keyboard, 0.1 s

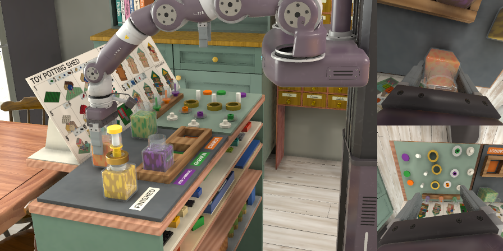R 42 399 1883, 0 100 0, -15 0 -99, 94. L -267 593 1417, 0 100 0, -36 0 -93, 74. Base. Camera 1534, -2 36 93, 100 4 0

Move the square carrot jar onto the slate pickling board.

L> d15 r9 w11 x14
